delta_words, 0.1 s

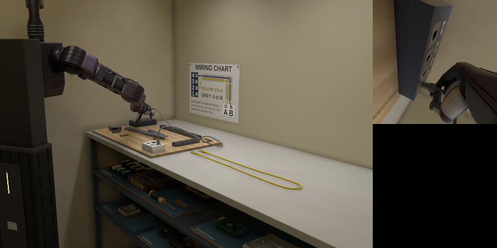R -191 370 2106, 75 40 52, -57 -1 82, 0, tips 12 38 85, 16 40 93, 6 39 52, -9 36 47, -18 35 43. Base. Camera 1287, 0 20 98, 100 0 0

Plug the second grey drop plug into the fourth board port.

R left 16 down 7 away 1 tipnear 1 ccw 1t507520488i507476470m500499501r500500500l501499501 B500500500
